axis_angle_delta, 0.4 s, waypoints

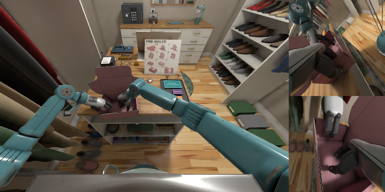R 472 127 22, -20 2 -98, 57 81 -10, 35, tips 15 22 125, 21 71 125, 4 73 126. L 444 250 38, 11 -2 -99, -16 99 -4, 27, tips 15 -29 123, 21 -70 125, 4 -71 124. Base. Head 0 50. Camera 126 -1 553, 64 0 -76, 0 -100 0

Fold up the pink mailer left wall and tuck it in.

right position: -0.1 -0.1 -0.7; rotation: -0.60 0.80 -0.08 0.9; gripper: 4.3; thumb: 0.0 0.0 0.0; index: 0.0 0.0 0.0; middle: -0.1 1.7 0.4
left position: 0.1 0.4 0.2; rotation: -0.99 -0.15 0.00 4.3; gripper: 0.4; thumb: 0.1 -1.4 -0.3; index: 0.0 1.3 -0.3; middle: 0.0 0.7 -0.1
base: 0.0 -0.1 0.0
head: -0.1 0.0
